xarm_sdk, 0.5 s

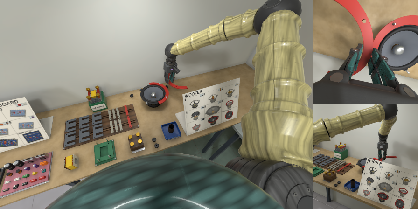R 807 -361 177, 1 -1 -100, -2 100 -1, 26. Base. Head -19 52. Camera 121 -26 847, 58 -20 -79, -33 -94 0
arm.set_servo_cartesian([806.9, -360.8, 176.6, -179.6, 0.6, -178.8])
arm.set_gripper_position(199)
base.move(0.0, 0.0, 0.0)
head.move(-19.2, 52.0)

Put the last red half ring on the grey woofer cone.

arm.set_servo_cartesian([790.9, -242.3, 170.8, -179.7, 0.5, -178.8])
arm.set_gripper_position(125)
